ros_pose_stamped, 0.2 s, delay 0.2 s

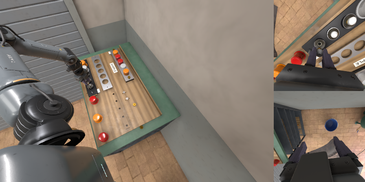R 363 -337 267, 0 0 -100, 0 -100 0, 94. L 129 687 114, 0 0 -100, 85 52 0, 23. Base. Head 55 61. Camera 197 54 832, 27 40 -87, 82 -57 0
right_pose: {position: {x: 0.3626, y: -0.3365, z: 0.2666}, orientation: {x: 1.000, y: 0.000, z: 0.000, w: 0.000}}
right_gripper: {position: 0.0940}
left_pose: {position: {x: 0.1288, y: 0.6866, z: 0.1137}, orientation: {x: -0.489, y: -0.872, z: -0.001, w: 0.001}}
left_gripper: {position: 0.0226}
base: {forward: 0.0000, left: 0.0000, turn_left: 0.000}
head: {pan: 0.968, tilt: 1.065}

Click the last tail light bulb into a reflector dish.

left_pose: {position: {x: 0.1278, y: 0.6899, z: 0.0871}, orientation: {x: -0.489, y: -0.872, z: -0.001, w: 0.001}}
left_gripper: {position: 0.0000}
base: {forward: -0.0001, left: 0.0000, turn_left: 0.000}
